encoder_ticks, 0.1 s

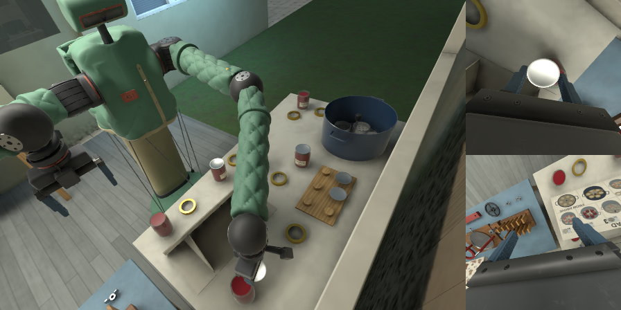R joints 117 63 -100 115 -73 98 -128, 655 -345 1204, 0 0 -100, 0 100 0, 110. L joints 91 2 -101 51 97 -82 72, 972 -126 930, 0 0 -100, 40 -92 0, 62. Torso joints 655. Base. Camera 1180 -262 1621, -60 40 -70, 66 74 -14
3385,2768,916,3358,1222,3167,593,110,3078,2069,903,2628,3153,1115,2869,62,655,0,0,2048

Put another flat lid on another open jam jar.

3384,2767,916,3359,1221,3167,594,110,3078,2029,907,2588,3155,1109,2870,59,655,0,0,2048
